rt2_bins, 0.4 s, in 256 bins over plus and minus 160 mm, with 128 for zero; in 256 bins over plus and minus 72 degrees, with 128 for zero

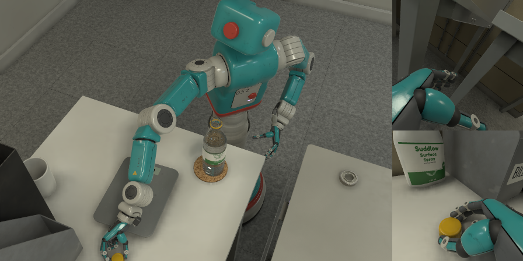R 459 -534 753, 76 -10 -64, -14 -99 0, 26, tips 10 12 82, 16 48 83, 4 48 82, -7 26 42, -14 26 38. L 206 15 629, 3 -97 -25, -97 -9 21, 63, tips 10 8 81, 14 -69 82, 3 -70 83, -8 -70 80, -19 -69 68. Camera 901 -505 1732, -59 24 -77, 37 93 0

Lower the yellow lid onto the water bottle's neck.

0 119 135 155 128 128 127 220 128 130 127 128 127 128 128 124 127 128 128 126 128 128 127 128 128 128 128 128 128 0 128 128 128 128 128 128 128 128 128 128 128 128 128 128 128
